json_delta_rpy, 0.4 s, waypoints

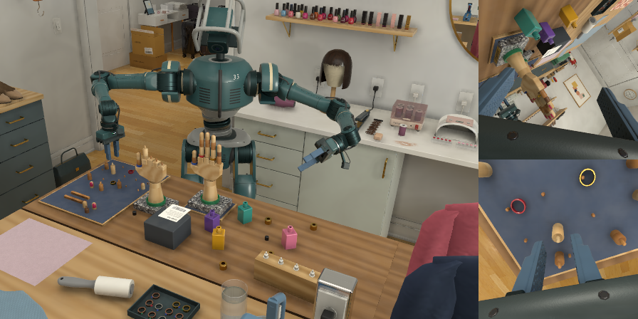R 269 -443 100, 0 0 -100, 79 -62 0, 31. L 545 304 212, 37 -85 -38, 72 0 70, 100. Base. Camera 2016 -13 960, -89 5 -45, 4 100 3

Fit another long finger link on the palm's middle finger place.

{"right": {"position": {"x": -6.0, "y": -5.1, "z": -9.0}, "rotation": {"roll": -0.1, "pitch": 0.1, "yaw": -0.3}}, "left": {"position": {"x": 0.2, "y": 0.1, "z": -0.3}}}
